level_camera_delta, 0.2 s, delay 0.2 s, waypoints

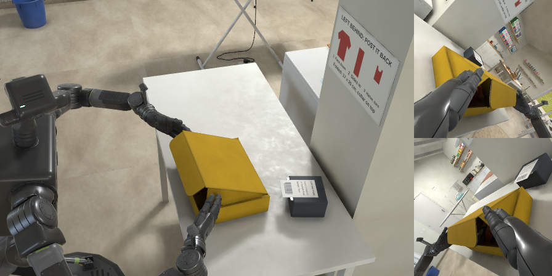R -56 1050 892, -55 11 83, 84 9 54, 29, tips 56 104 74, 26 143 97, 3 152 103, -17 144 98, -39 122 86. L -151 1054 1200, 0 5 -100, -100 -9 0, 29, tips 56 -104 75, 27 -143 97, 5 -152 104, -18 -145 97, -40 -123 85. Base. Camera 1187, 0 66 75, 100 0 0

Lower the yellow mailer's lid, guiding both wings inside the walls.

R515470495472497477499t499500500m501501499r500500499l500500500 L500500500500500500501t499500501m500501501r500500500l500501500 B500500500
